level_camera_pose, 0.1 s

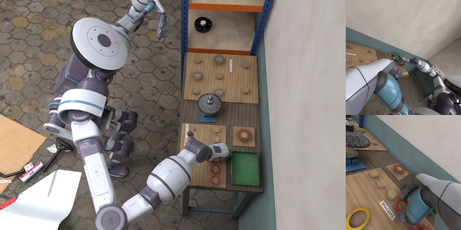R 178 1509 580, 0 100 1, 96 0 26, 35, tips 21 28 153, 34 84 155, 9 85 155. L -149 1190 1128, -52 32 -80, -86 -20 48, 119, tips 21 14 152, 30 -130 154, 6 -130 154. Base. Camera 2341, -2 88 48, 100 2 0
R545877395500600501596500526035t500500500i500500500m500500500 L463798532448532420414480548119t500500500i500500500m500500500 B500500500

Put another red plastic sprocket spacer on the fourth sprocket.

R545875395500600501596500526021t500505499i500498500m500498499
